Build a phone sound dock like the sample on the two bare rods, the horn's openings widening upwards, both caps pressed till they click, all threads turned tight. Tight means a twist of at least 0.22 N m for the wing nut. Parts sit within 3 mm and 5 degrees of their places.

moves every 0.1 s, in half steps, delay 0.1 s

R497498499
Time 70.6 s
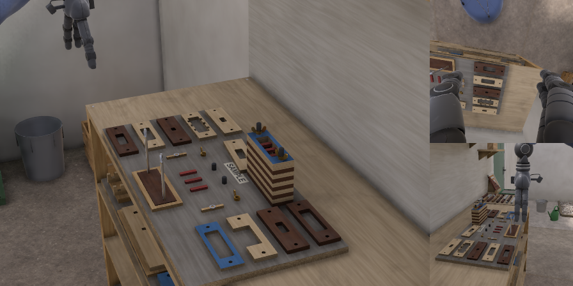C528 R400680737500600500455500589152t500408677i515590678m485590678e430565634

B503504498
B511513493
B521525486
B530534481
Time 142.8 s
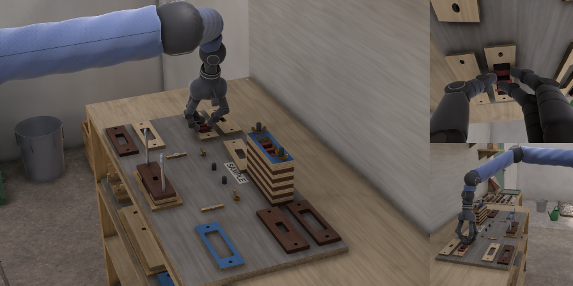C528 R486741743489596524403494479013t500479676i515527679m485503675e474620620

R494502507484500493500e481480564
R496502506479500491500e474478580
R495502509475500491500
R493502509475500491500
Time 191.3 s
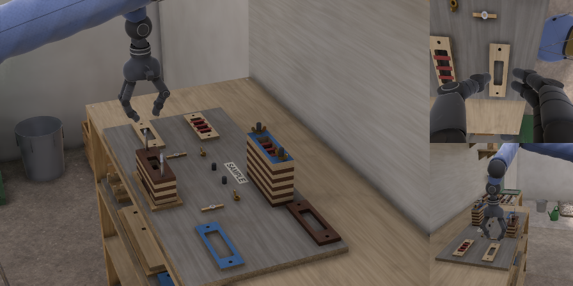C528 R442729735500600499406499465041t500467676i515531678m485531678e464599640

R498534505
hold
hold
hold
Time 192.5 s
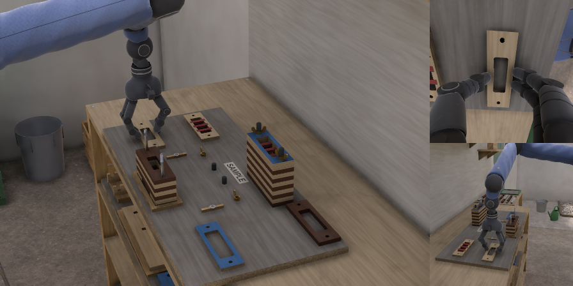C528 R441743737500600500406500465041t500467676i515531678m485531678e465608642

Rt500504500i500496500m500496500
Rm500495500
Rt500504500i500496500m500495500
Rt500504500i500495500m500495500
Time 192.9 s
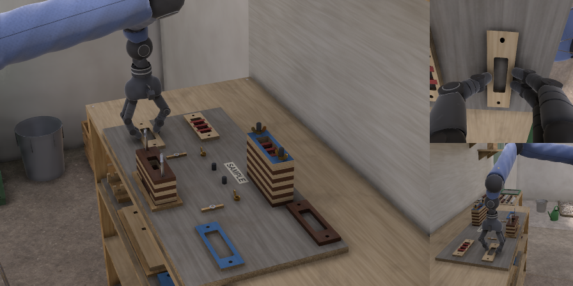C528 R441743737500600500406500465035t500470676i515529678m485529678e465608642

Rt500499500m500495500
Ri500495500m500494500
Ri500501500m500494500
Rt500506499i500497499m500496499
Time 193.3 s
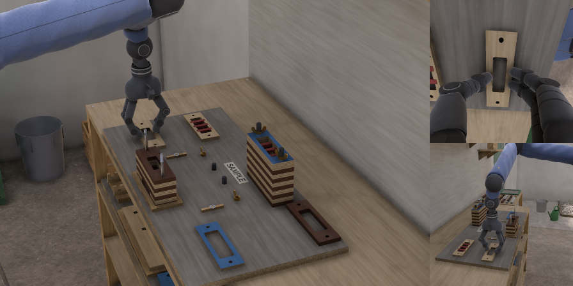C528 R441743737500600500406500465034t500468677i515525678m485525679e465608642

Rt500517495i500490497m500490496
Rt500526491i500482494m500482493
Rt500529489i500479493m500479492
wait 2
R497478497
R500454489
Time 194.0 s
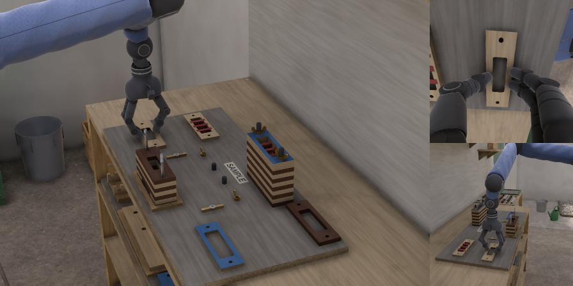C528 R441741737500600500406500465033t500469677i515525678m485525678e465607641

R509434464e508452456
R515430436
R521430418
R521434414
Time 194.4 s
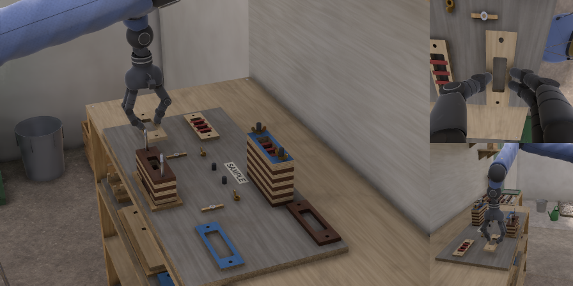C528 R445728725501600501406501465033t500469677i515525678m485525678e467597628

R524436415
R522436417e508456408
R522436417e503454408
R519438414e500456405
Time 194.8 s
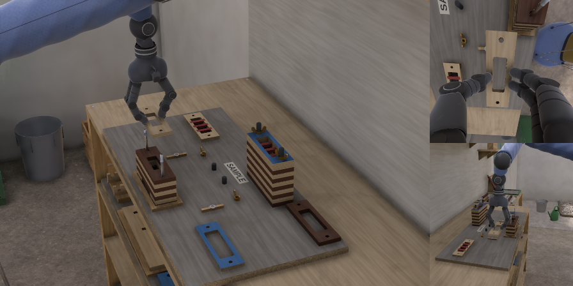C528 R450715707500600501406501465033t500469677i515525678m485525678e469587608

R522442411e499464401
R523448408e497470398
R526458405e496480396
R525470403e495488396
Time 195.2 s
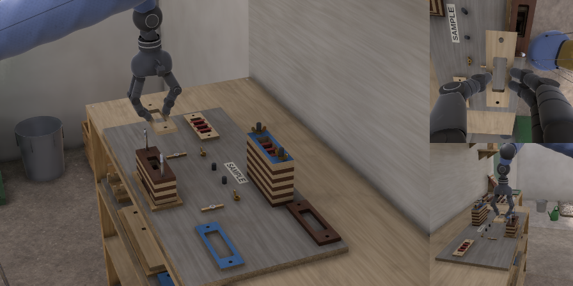C528 R456704688500600501406501465033t500469677i515525678m485525678e468580586

R524486406e494498401
R523496413e493504410
R518500432500500500500e493506429
R510502455
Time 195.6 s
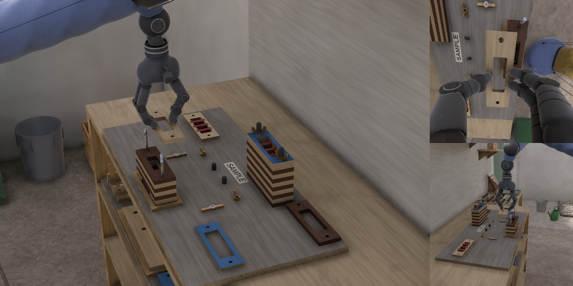C528 R461703670500600501406500465033t500469677i515525678m485525678e467580567

R504500479
hold
hold
hold
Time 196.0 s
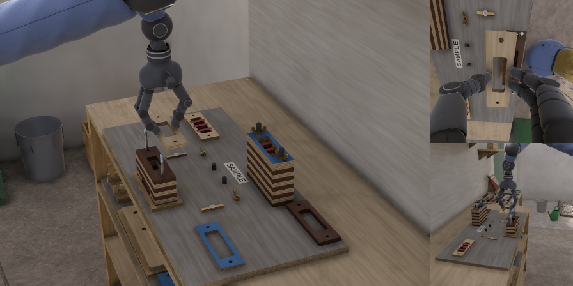C528 R462704667500600501406500465033t500469677i515525678m485525678e467580564

R475498480498500501500
R453500463
R453500463
R466498475
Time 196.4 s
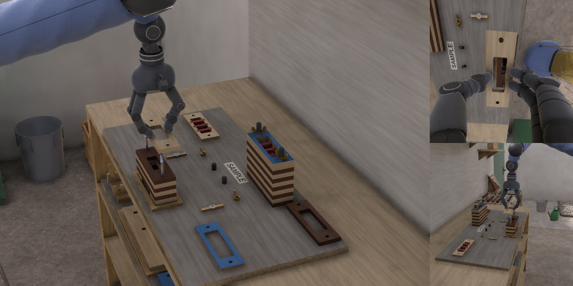C528 R455704661500600501406500465033t500469677i515525678m485525678e466581559

R483500490
R493504499
R497506503
R496506502
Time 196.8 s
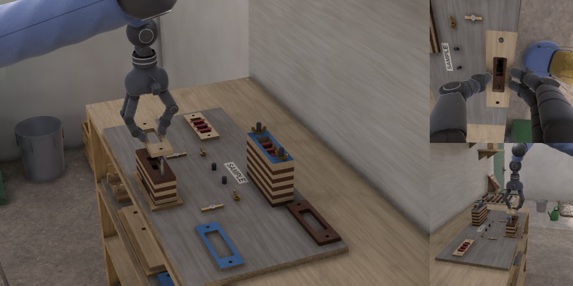C528 R453705660500600500406500465033t500469677i515525678m485525678e466581558

R496504502
R497506499
Re498498501
hold
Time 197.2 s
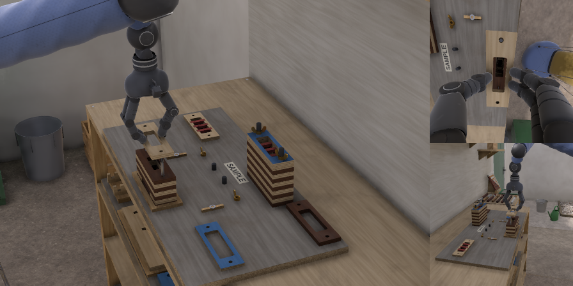C528 R453707659499600500406500465033t500470677i515525678m485525678e466582559

R497496503
hold
R498498501
R499502498501500502500
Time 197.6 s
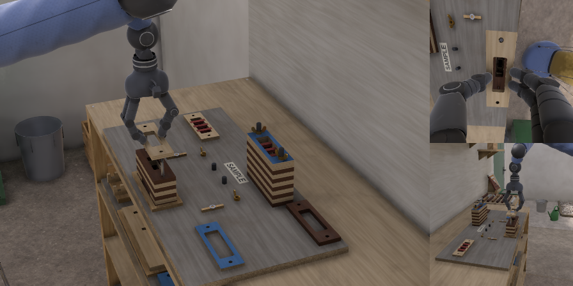C528 R453707660500600500406500465033t500469677i515525678m485525678e466581559

R500506500502500506500
R500510500502500506500
R502514499504500505500
R500518500
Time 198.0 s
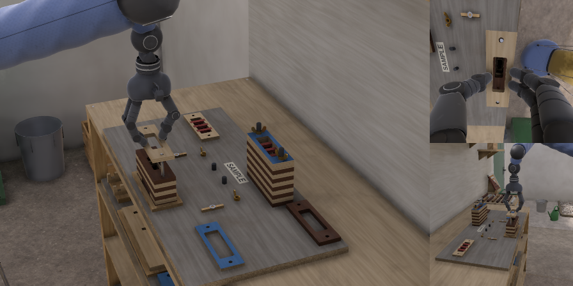C528 R454709659496600502407497465033t500470677i515526678m485525679e467584556

R498520501
R496524502499500498500
R494528502496500495500
R494534502495500493500
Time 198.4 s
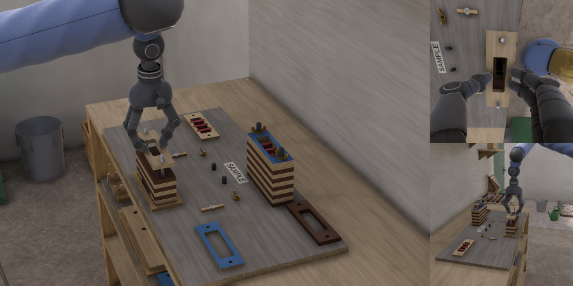C528 R454715659496600502407497465033t500470677i515526678m485526679e468588558

R495536504497500493500
R494528502498500494500
R496518500
R498508501
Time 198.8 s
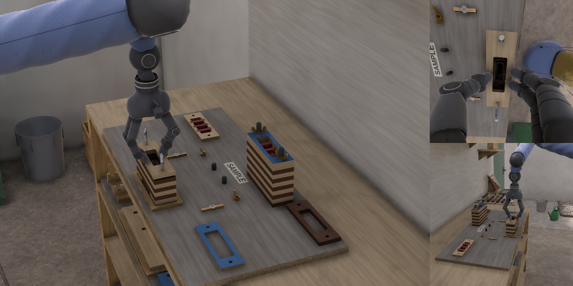C528 R453721659500600500406500465033t500470677i515526678m485526679e470591562

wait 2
R496500502i500479492
Rt500521492i500485494m500485494
Rt500508497i500497498m500497498
Rt500499500i500505500m500505500
Rt500497500i500506500m500506500
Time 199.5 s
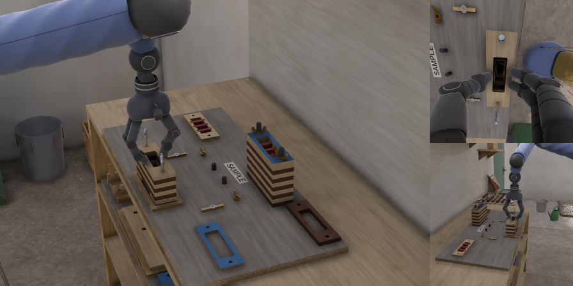C528 R453722660500600500406500465034t500470676i515527678m485527678e470591562

Ri500506500m500506500
Rt500496500i500503500m500505500
Rm500501500
hold
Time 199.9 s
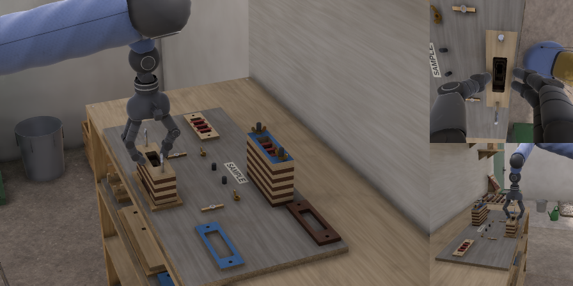C528 R453722660500600500406500465043t500467676i515532678m485532678e470591562

hold
R498494501
R498474501
R498448501e487468484
R502420499t500501500e479450476
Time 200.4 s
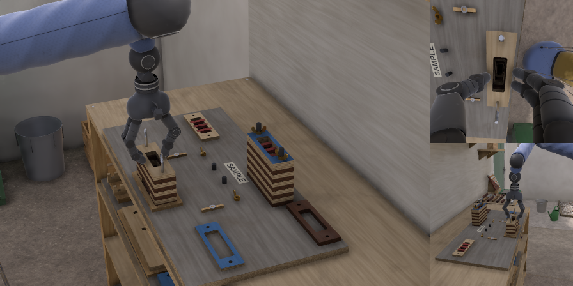C528 R453719659500600500406500465043t500466676i515532678m485532678e469588561

R510406492e475448465
R538426476e477468449
R565462458e482492440
R583500449e489514442
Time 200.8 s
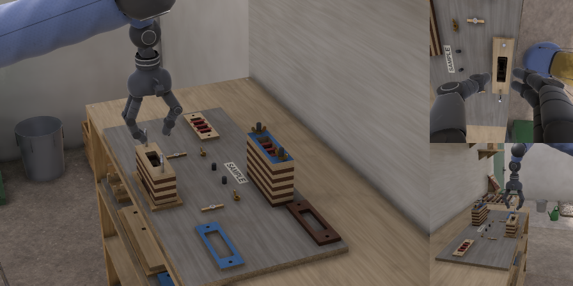C528 R459703656500600500406500465042t500467676i515532678m485532678e464580552

R587524447e495526446
R585534450e498530458
R585534448
R583532449
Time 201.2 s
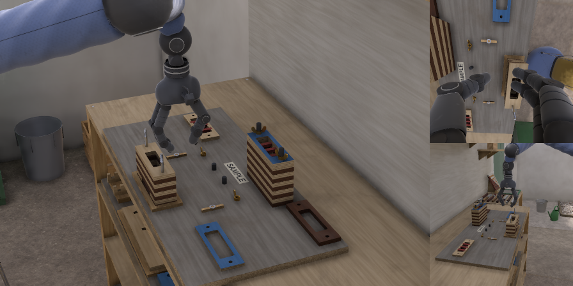C528 R478708645499600500406499465042t500467676i515532678m485532678e463586542

R582532447
R585532448e498524475
R585534448
R587532454
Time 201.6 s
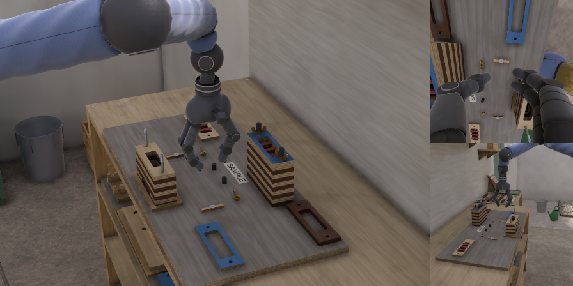C528 R496715633499600500406499465042t500467676i515532678m485532678e463591537

R588530456
R592528460
R595528463e512522514
R598524471e515518526
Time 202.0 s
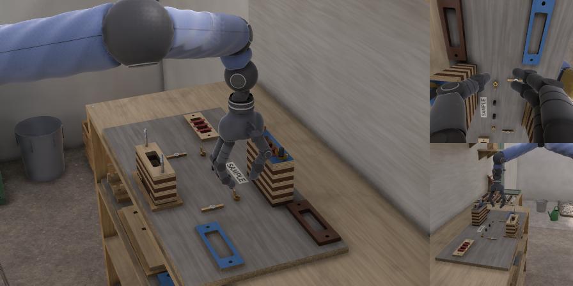C528 R515722624499600500406499465042t500467676i515532678m485532678e464596537

R599522477e519520536
R599524479
R600520481e523540540
R596520480e525556540
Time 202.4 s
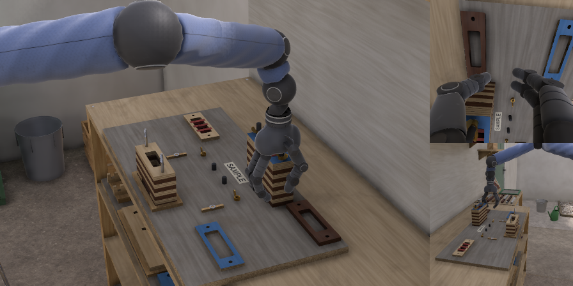C528 R537728618499600500406499465042t500467676i515532678m485532678e468600545

R584522483
R554526489
R525526498
R505516502
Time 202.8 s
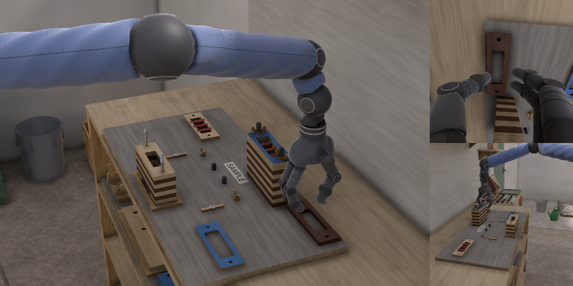C528 R552734615499600500407499465042t500467676i515532678m485532678e471608551

hold
hold
hold
R496516502
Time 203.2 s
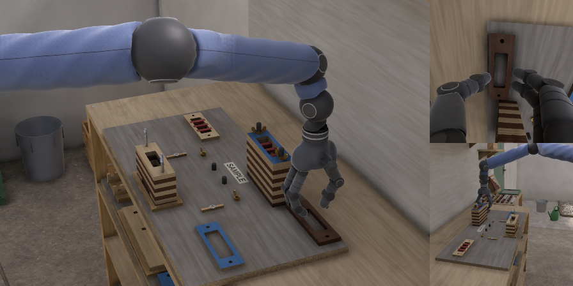C528 R552735615500600500407500465042t500467676i515532678m485532678e472608551

R498534501500502500500
R498538501
R499526503
hold
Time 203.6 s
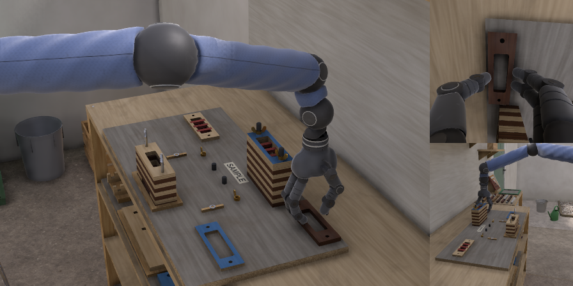C528 R553742615500600500406500465042t500467676i515532678m485532678e472613552

R496498502
hold
R496498502
Rt500503500i500496500m500496500
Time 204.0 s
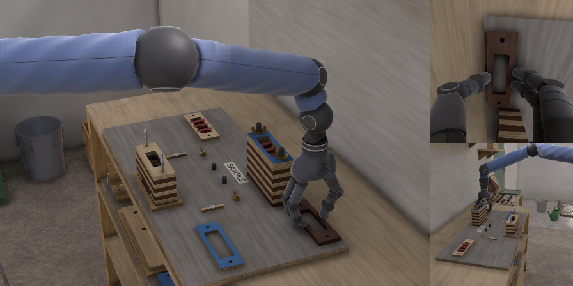C528 R553743615500600500406500465041t500467676i515531678m485531678e472613552

Rt500504500m500495500
Ri500496500m500495500
Rt500504500i500495500m500494500
Rt500504500m500494500
Rt500499500i500495500
Ri500495500m500493499
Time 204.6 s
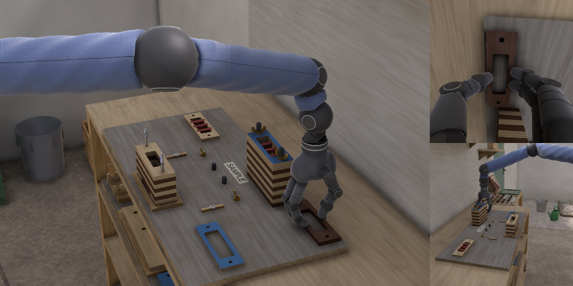C528 R552743615500600500406500465034t500471677i515527678m485528679e472613552

Ri500500499
Rt500502500i500499500m500499500
Rt500512497i500493498m500492498
Rt500522492i500485495m500484494
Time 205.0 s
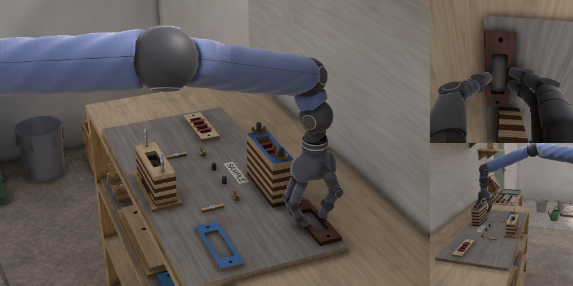C528 R552743615500600500406500465033t500469677i515525678m485525678e472613552

Rt500529489i500479493m500478492
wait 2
R496476502
R496448500
R498412501
R496392500e491448499
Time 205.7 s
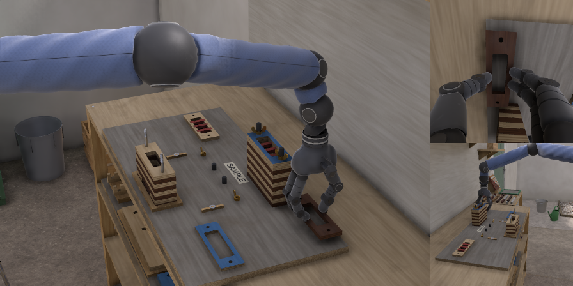C528 R553734615500600500406500465033t500469677i515525678m485525679e471608550

R494382500e490444502
R492384501e488446503
R489388500e488450503
R481388497e483446496
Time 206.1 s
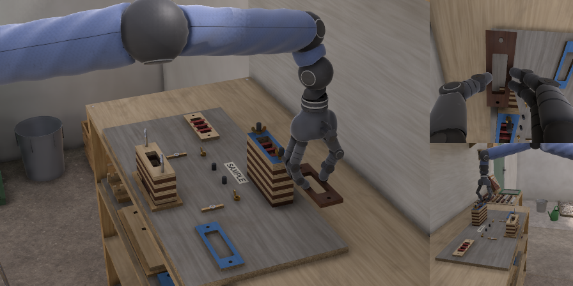C528 R551710615501600500406501465033t500469677i515525678m485525679e468595548

R465392495
R448400495
R426418498e468442470
R410434502e464442465
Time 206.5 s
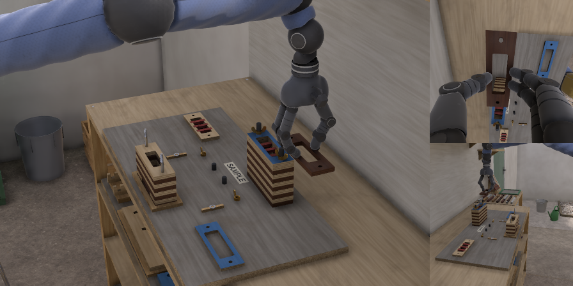C528 R542690614501600500406501466033t500469677i515525678m485525679e461583540

R401446517e470458469
R401454532e478472477
R405460547e478456500
R407462557e481452512
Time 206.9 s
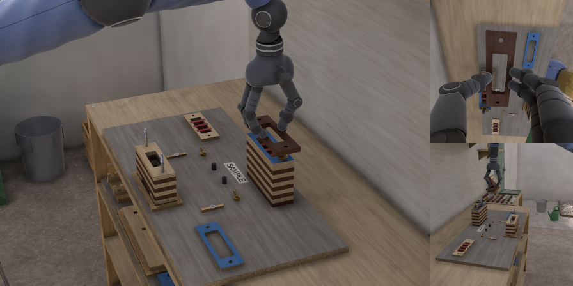C528 R522680619501600500406501466033t500469677i515525678m485525679e454573535

R407464564e488466513
R407464564e494480511
R409466563e494476517
R411466562e485454528
